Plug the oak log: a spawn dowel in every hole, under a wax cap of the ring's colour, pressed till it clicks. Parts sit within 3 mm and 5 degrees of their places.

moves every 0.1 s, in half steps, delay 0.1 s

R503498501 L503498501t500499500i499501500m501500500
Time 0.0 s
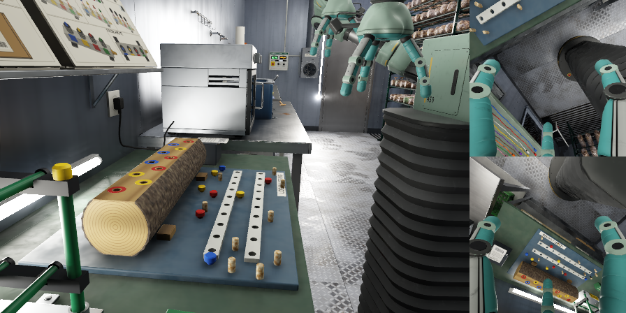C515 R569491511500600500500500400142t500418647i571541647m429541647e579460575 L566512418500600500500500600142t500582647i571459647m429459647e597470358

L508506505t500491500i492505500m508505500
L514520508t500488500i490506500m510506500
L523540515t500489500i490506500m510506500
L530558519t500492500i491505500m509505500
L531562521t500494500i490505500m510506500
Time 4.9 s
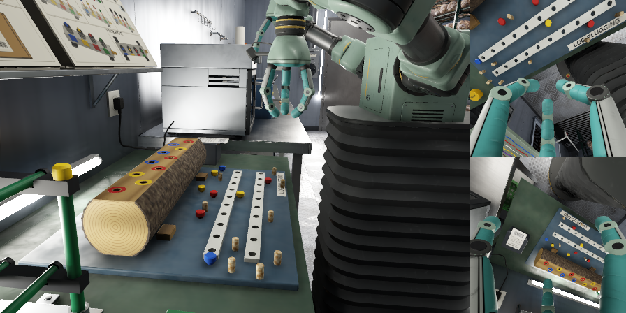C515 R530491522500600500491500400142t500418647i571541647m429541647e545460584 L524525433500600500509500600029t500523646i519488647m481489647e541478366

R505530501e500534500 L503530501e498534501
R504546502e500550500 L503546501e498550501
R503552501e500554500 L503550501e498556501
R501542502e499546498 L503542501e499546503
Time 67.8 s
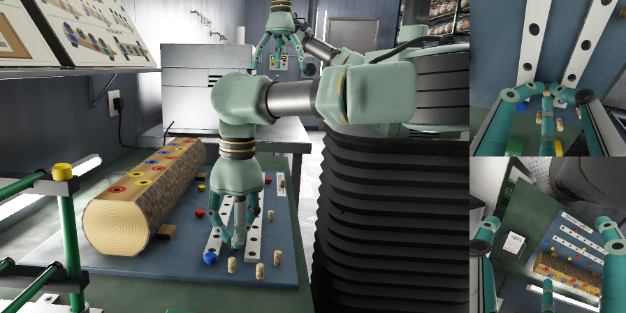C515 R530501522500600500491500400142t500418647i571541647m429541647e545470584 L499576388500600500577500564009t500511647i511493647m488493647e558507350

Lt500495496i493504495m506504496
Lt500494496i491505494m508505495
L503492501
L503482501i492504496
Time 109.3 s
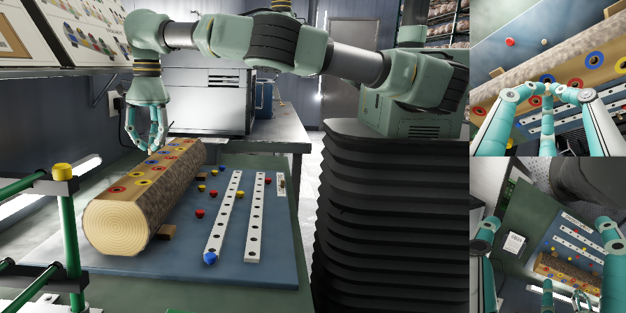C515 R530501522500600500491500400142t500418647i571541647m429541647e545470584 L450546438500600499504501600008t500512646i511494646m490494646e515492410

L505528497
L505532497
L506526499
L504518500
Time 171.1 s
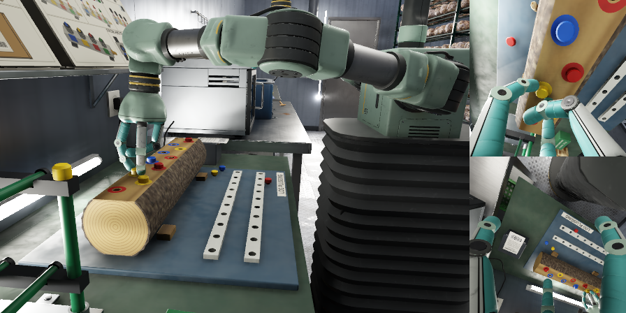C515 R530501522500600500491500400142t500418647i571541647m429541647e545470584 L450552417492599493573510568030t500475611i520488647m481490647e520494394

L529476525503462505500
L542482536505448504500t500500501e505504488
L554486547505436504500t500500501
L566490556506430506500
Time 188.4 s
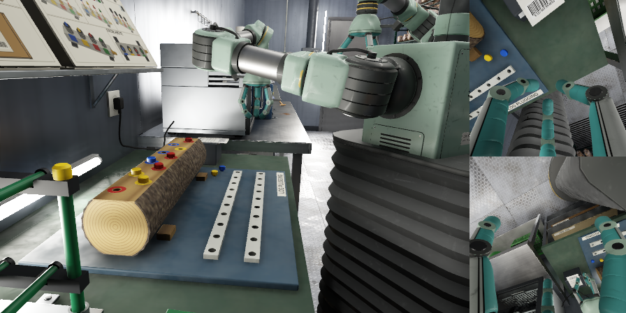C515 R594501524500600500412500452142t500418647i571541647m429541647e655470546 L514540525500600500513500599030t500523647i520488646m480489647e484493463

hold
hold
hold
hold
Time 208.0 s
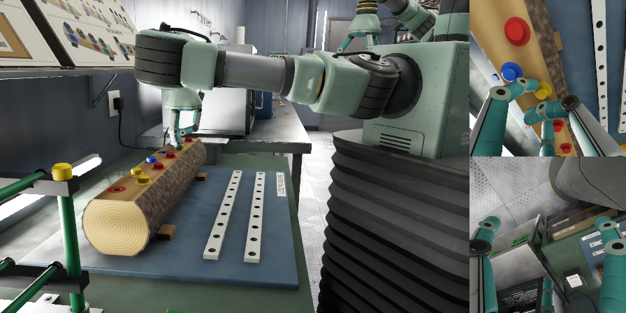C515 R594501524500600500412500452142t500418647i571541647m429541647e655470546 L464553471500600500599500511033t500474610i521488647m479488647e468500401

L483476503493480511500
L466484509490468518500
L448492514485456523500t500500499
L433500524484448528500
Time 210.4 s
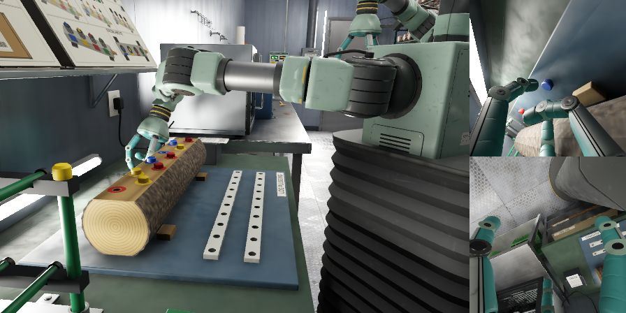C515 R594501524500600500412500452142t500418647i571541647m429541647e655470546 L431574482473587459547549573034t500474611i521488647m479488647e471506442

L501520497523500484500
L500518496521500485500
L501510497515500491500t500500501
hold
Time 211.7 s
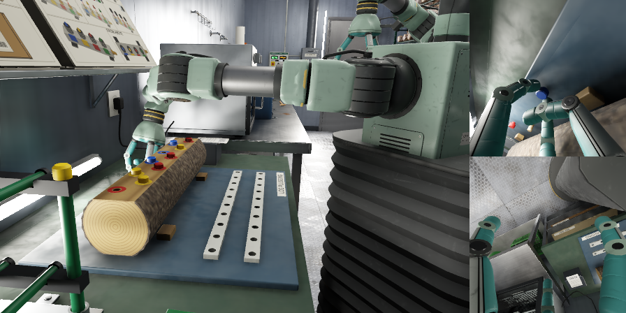C515 R594501524500600500412500452142t500418647i571541647m429541647e655470546 L431578482481594471551534579029t500474611i518489648m482490648e469509435

Li495503499
Lt500500499i494503499m506503498
Li493503498m508503497
Lt500500501i492503497m509503496
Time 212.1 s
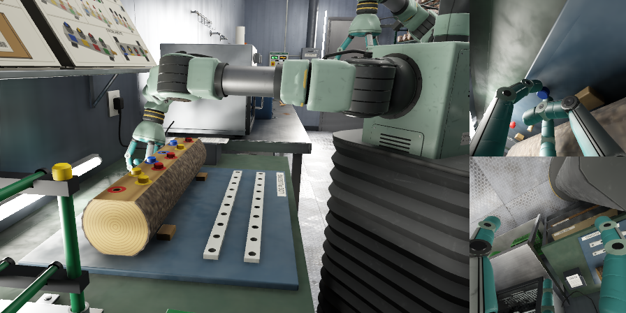C515 R594501524500600500412500452142t500418647i571541647m429541647e655470546 L431578482481594471551534579025t500474610i516492648m484492648e469509435

Li491502496m509502496
Li490501496m510502496
Li489500496m510501496
hold
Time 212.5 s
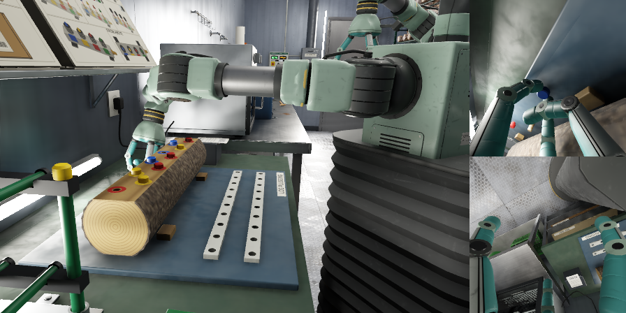C515 R594501524500600500412500452142t500418647i571541647m429541647e655470546 L431578482481594471551534579024t500474612i516492647m485492647e469509435

hold
L504486500490500506500
L504474500480502514500
L498462501477504528500
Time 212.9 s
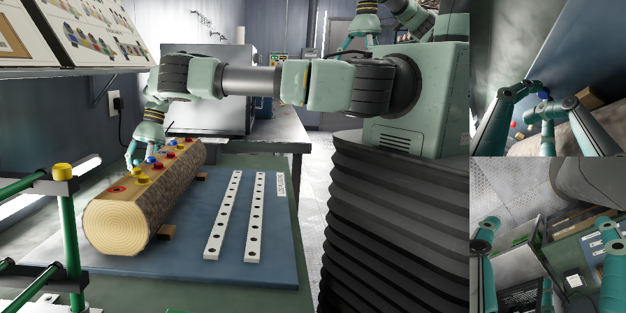C515 R594501524500600500412500452142t500418647i571541647m429541647e655470546 L431578482480593469550537578025t500474611i515492647m484492647e469509436

L492454498482508536500
L493448492490512538500
L500444484499514533500
L514436473503518521500
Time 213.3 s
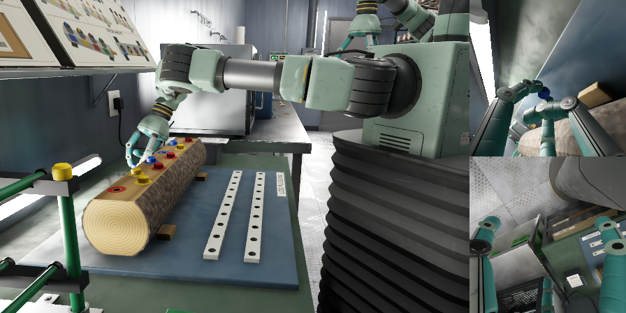C515 R594501524500600500412500452142t500418647i571541647m429541647e655470546 L429570482460583462545554571025t500474611i515492647m484492647e470503437

L530430464505520509500
L548424455504524491500
L562422447504526475500
L575426439504528463500
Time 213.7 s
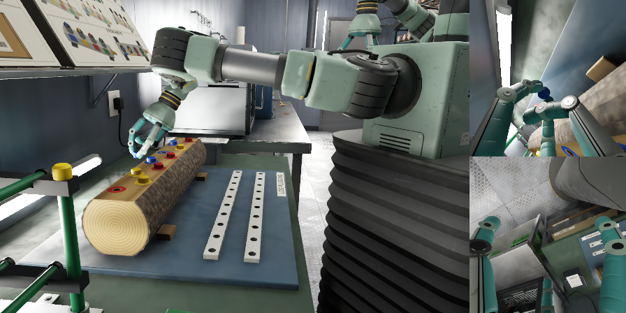C515 R594501524500600500412500452142t500418647i571541647m429541647e655470546 L433560477455583469552553567025t500474611i515492647m484492647e469498428

L585434436506530459500
L586448437506530464500
L580462443508528470500
L566474454507522477500
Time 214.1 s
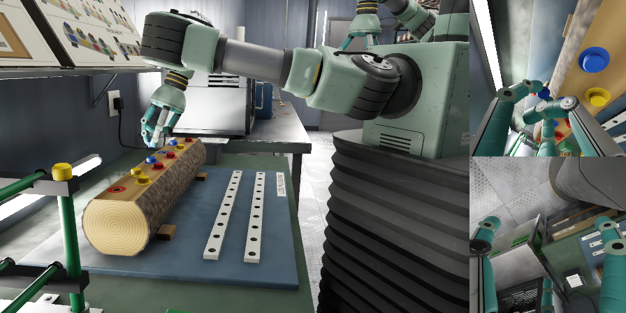C515 R594501524500600500412500452142t500418647i571541647m429541647e655470546 L448550466469593480573537557025t500474611i515492647m484492647e468493408

L551484465505516481500
L532492479502510487500
L518496487
L507498496501502497500
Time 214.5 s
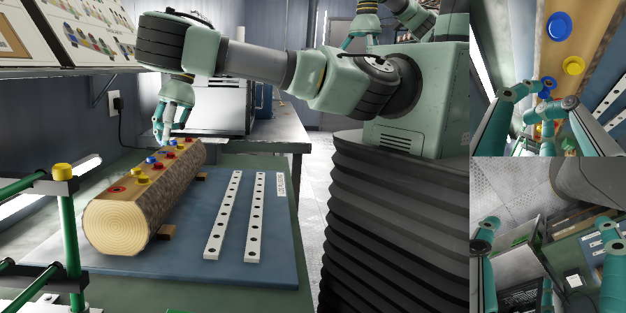C515 R594501524500600500412500452142t500418647i571541647m429541647e655470546 L454549462476596484580529552025t500474611i515492647m484492647e469494401

hold
hold
hold
L502506499
L502518499
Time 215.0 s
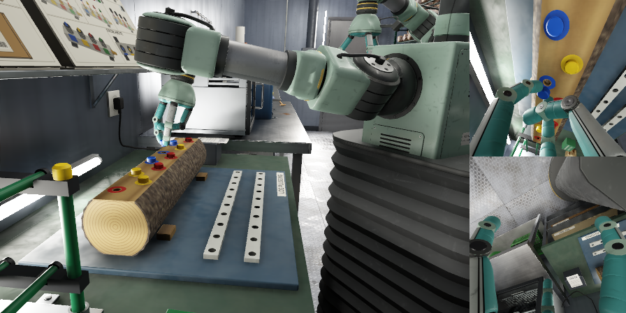C515 R594501524500600500412500452142t500418647i571541647m429541647e655470546 L455549462476596485581528552025t500474611i515492647m484492647e469494401

L502526499
L503528498
hold
hold
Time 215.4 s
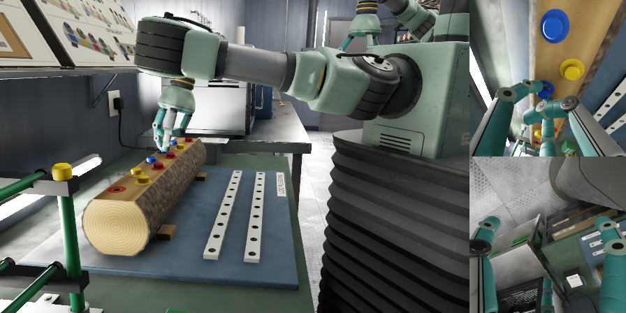C515 R594501524500600500412500452142t500418647i571541647m429541647e655470546 L455553462477596484581528552025t500474612i515492647m484492647e469496401

hold
Li493501498
hold
hold
L502498499i497500499m505500498
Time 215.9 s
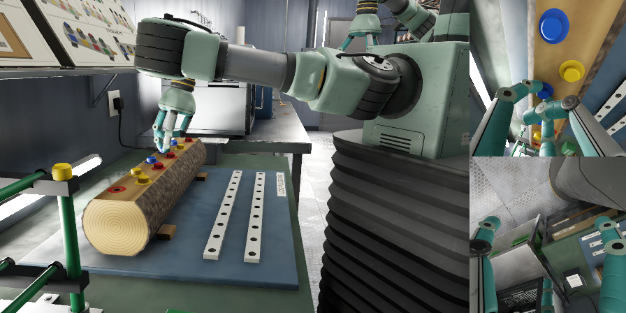C515 R594501524500600500412500452142t500418647i571541647m429541647e655470546 L455554462476596485581528552025t500474611i516492648m485492647e468496401

Lt500500499i504498499m496498499
hold
hold
Li505497500m495497500
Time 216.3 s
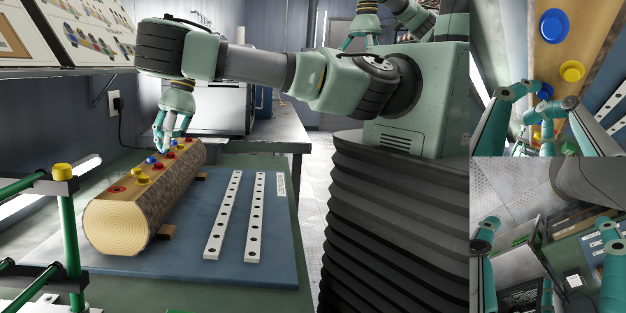C515 R594501524500600500412500452142t500418647i571541647m429541647e655470546 L455554462477596485581528552029t500474611i518490647m482490646e468497401

Lt500500501i503498501m497498501
hold
Li500499500m500499500
Lt500500499
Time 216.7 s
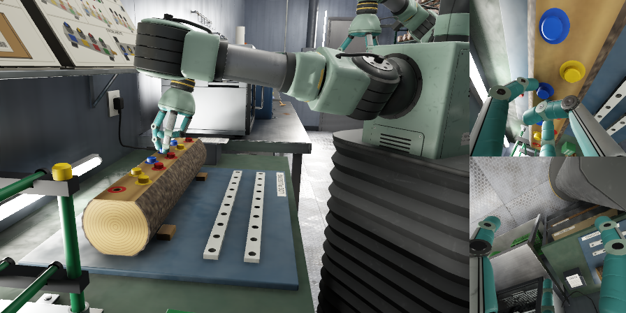C515 R594501524500600500412500452142t500418647i571541647m429541647e655470546 L455554462477596485581528552034t500474611i522488647m478488647e468496401

hold
hold
Lt500501501
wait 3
L502484499t500500499
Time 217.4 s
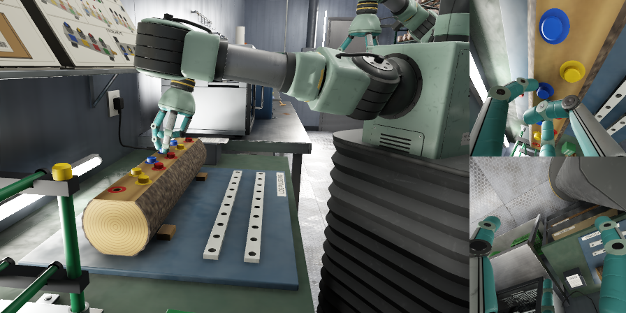C515 R594501524500600500412500452142t500418647i571541647m429541647e655470546 L455554462476596485581528552033t500475612i521488647m479488647e468496401

L499472498505500501500t500500498
L490466494515502502500t500500499
L478472490530504503500
L463482489543506505500t500500501
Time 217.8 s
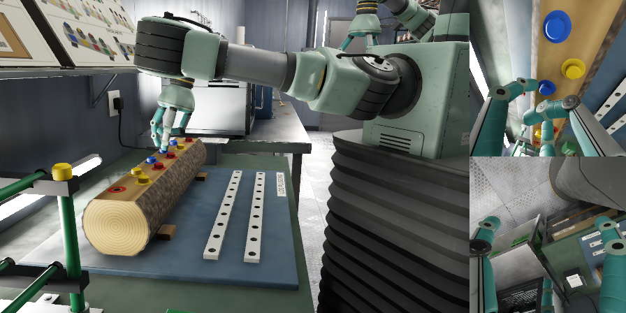C515 R594501524500600500412500452142t500418647i571541647m429541647e655470546 L454550462476596489581526553033t500475610i521488647m479488647e469497397

L453494488553506508500
L446506488562506510500
L440520485568508513500t500500499
L438534478572508511500
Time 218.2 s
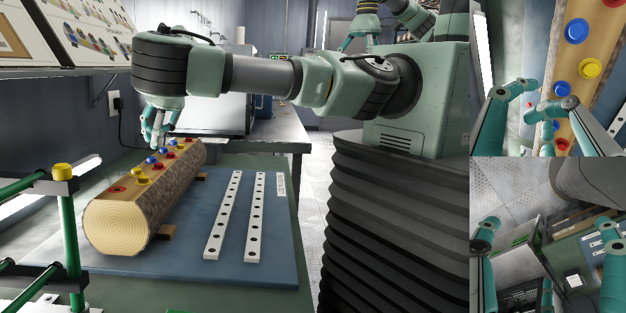C515 R594501524500600500412500452142t500418647i571541647m429541647e655470546 L447550461472595513581516556033t500475611i521488647m479488647e471504384

L439544471572508508500
L443554462569506499500t500500501
L446560453564506490500
L453560444552506474500
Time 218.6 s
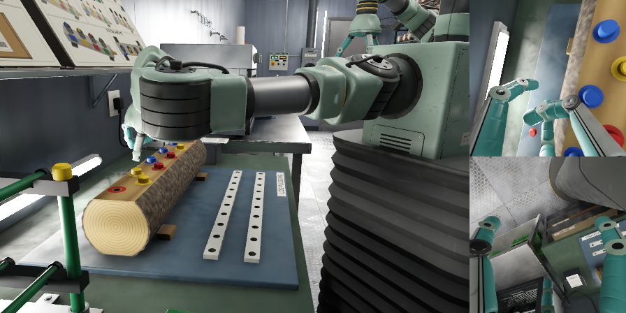C515 R594501524500600500412500452142t500418647i571541647m429541647e655470546 L437556458469582549584498555033t500475610i521488647m479488647e480517364

L460554440538508461500e524540474
L470544441520510448500t500500499
L483534447507512438500
L493522457497516432500
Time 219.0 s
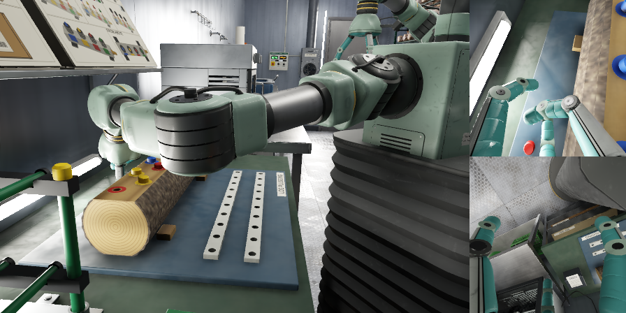C515 R594501524500600500412500452142t500418647i571541647m429541647e655470546 L430566449485572568582471549033t500475611i521488647m479488647e486524357

L501514467490516429500t500500501
L506508475486516434500
L509508483487514438500
Re496500500 L510508489487514447500e447460615
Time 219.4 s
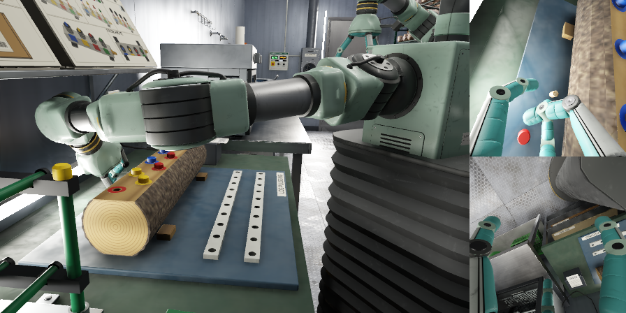C515 R594501524500600500412500452142t500418647i571541647m429541647e655470547 L430570443519572566569442543033t500475611i521488647m479488647e479517368

L511510496491510454500t500500499
L512508500493508469500
hold
Lt500500501
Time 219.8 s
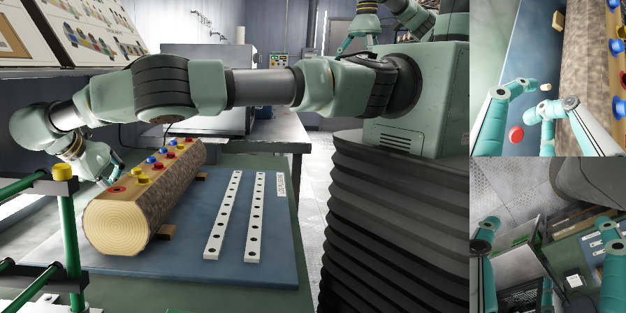C515 R594501524500600500412500452142t500418647i571541647m429541647e655470547 L432572442543567560554427543033t500475611i521488647m479488647e471512384

Lt500500501
hold
hold
Lt500500499
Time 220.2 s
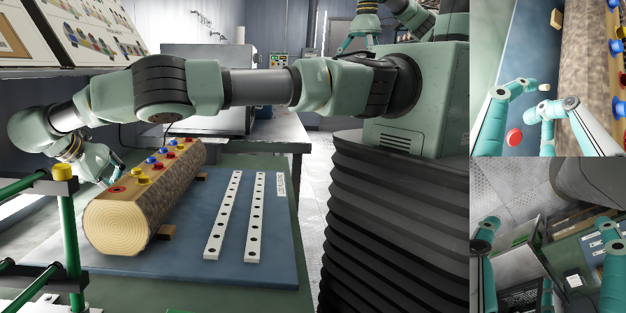C515 R594501524500600500412500452142t500418647i571541647m429541647e655470547 L432572442545567560553426543033t500475611i521488647m479488647e471512386

hold
L513504506
L522510513502498499500
L526514517t500500501
L523512515
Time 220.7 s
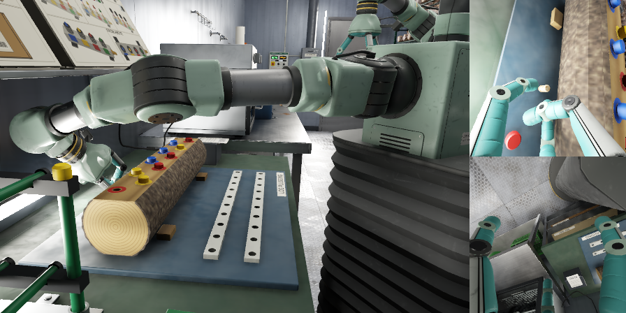C515 R594501524500600500412500452142t500418647i571541647m429541647e655470547 L433573443545567560552426543033t500475610i521488647m479488647e471512385

L515506510
Lt500500499
hold
hold
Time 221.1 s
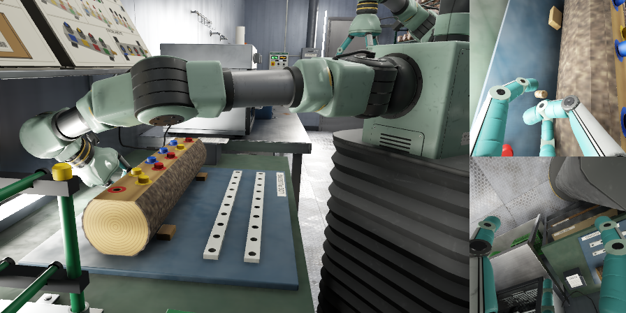C515 R594501524500600500412500452142t500418647i571541647m429541647e655470547 L436575445545566560552426543033t500475610i521488647m479488647e471513383

Lt500500501
Lt500500501
Li496502501m504502501
hold
Lt500500499
Li496502500m503502500
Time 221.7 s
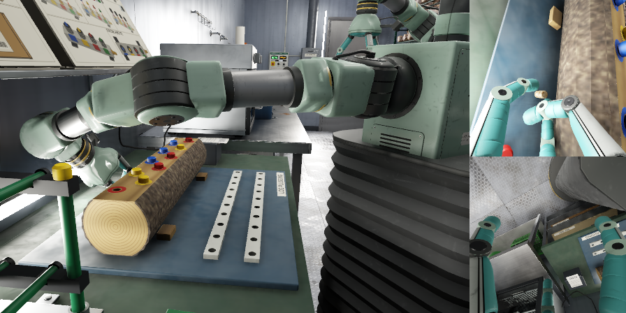C515 R594501524500600500412500452142t500418647i571541647m429541647e655470547 L436575445545566560552426543030t500475611i519489648m481489647e471513383

Li496503499m504503500
Lt500500501i495503499m504503500
Lt500500501i495503499m504503500
Li495503499m505503499
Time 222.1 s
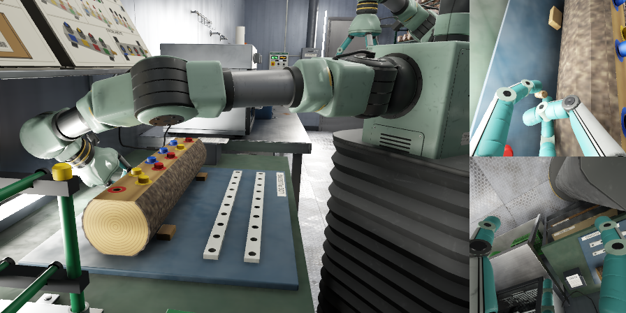C515 R594501524500600500412500452142t500418647i571541647m429541647e655470547 L436575445545566560552426543024t500475610i515491647m485491648e471513383

hold
Lt500500499i496502499m506502498
Li494502499m508503497
Lm508502496
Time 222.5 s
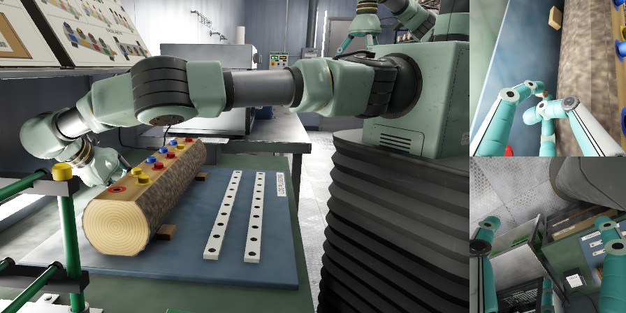C515 R594501524500600500412500452142t500418647i571541647m429541647e655470547 L436575445545566560552426543020t500475611i512494647m487494648e471513383

Lt500500501i492501498m509502496
Li491500496m510501496
L503494498i491498497m510500496
L503484498501500502500
